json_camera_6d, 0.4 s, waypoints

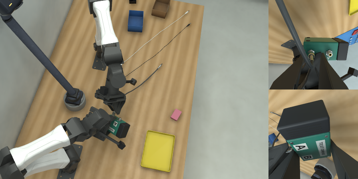R -92 147 1301, 23 -12 97, -37 91 20, 60. L -76 87 1309, -19 92 34, 65 38 -66, 32. Camera 2168, 4 -48 -88
{"right": {"position": [-0.092, 0.147, 1.301], "rotation": [0.900, 0.401, -0.171, -0.367, 0.909, 0.198], "gripper": 0.060}, "left": {"position": [-0.076, 0.087, 1.309], "rotation": [0.733, -0.100, 0.673, 0.654, 0.379, -0.655], "gripper": 0.032}}

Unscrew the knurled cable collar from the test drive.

{"right": {"position": [-0.092, 0.147, 1.301], "rotation": [0.900, 0.401, -0.171, -0.367, 0.909, 0.198], "gripper": 0.050}, "left": {"position": [-0.077, 0.087, 1.311], "rotation": [0.991, 0.115, 0.069, 0.042, 0.225, -0.973], "gripper": 0.032}}
